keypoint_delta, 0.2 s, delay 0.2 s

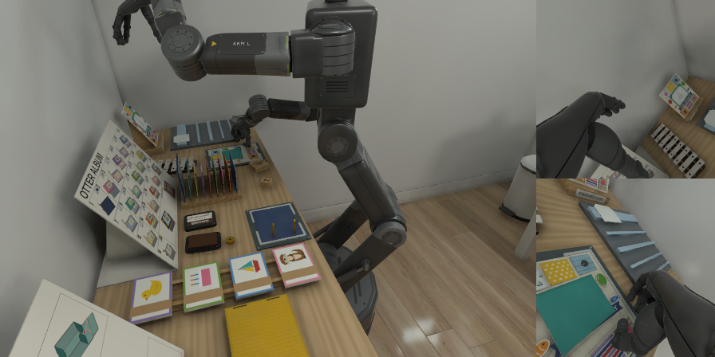R -140 598 1199, -4 100 5, -66 -6 75, 17, tips 17 24 106, 17 70 107, 7 43 74, -10 41 66, -22 39 60. L -388 152 1041, -1 100 5, 99 2 -17, 96, tips 15 12 123, 21 -106 124, 4 -106 125, -13 -107 122, -28 -104 102. Base. Camera 1419, -3 54 84, 100 5 0

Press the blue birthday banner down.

R501508500502500496495499502t500500500i500500500m500500500r500500500l500500500 L500500500 B500500500
